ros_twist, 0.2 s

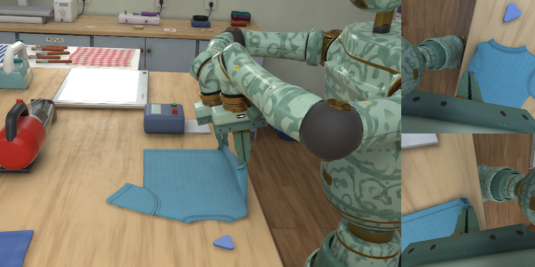R 426 -93 919, -26 0 -97, -97 0 26, 3. L 419 137 990, -19 0 -98, 98 0 -19, 3. Base. Camera 633 1032 1433, -12 -91 -40, -99 10 6

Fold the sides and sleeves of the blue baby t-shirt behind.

right_twist: {linear: {x: 0.028, y: 0.000, z: 0.002}, angular: {x: 0.03, y: 0.42, z: 0.00}}
right_gripper: {position: 0.000}
left_twist: {linear: {x: 0.108, y: 0.000, z: -0.014}, angular: {x: 0.00, y: 0.31, z: 0.00}}
left_gripper: {position: 0.000}
cmd_vel: {linear: {x: 0.000, y: 0.000}, angular: {z: 0.00}}
